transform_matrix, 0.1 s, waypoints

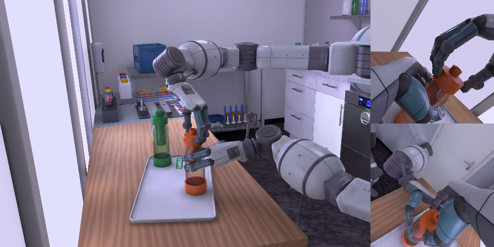R 696 -356 207, 0 -1 -100, -6 100 -1, 56, tips 21 20 153, 30 96 155, 6 97 155. L 704 -356 125, 46 -82 -34, -87 -48 -3, 54, tips 27 -20 153, 31 -93 154, 4 -95 155. Camera 1197 619 576, -41 -86 -29, -89 45 -5
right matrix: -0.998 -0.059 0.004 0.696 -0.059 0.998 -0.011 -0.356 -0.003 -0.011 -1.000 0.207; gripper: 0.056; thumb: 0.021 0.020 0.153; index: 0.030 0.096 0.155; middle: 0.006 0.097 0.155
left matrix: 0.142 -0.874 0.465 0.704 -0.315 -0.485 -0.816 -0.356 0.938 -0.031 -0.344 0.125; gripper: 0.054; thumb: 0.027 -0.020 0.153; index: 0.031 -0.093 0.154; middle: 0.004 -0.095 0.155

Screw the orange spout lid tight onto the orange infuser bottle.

right matrix: -0.990 0.143 0.003 0.695 0.143 0.990 -0.003 -0.356 -0.004 -0.003 -1.000 0.207; gripper: 0.039; thumb: 0.025 0.056 0.144; index: 0.030 0.072 0.150; middle: 0.006 0.083 0.151
left matrix: 0.147 -0.872 0.467 0.704 -0.308 -0.489 -0.816 -0.356 0.940 -0.024 -0.341 0.125; gripper: 0.039; thumb: 0.029 -0.056 0.145; index: 0.030 -0.069 0.149; middle: 0.005 -0.083 0.151
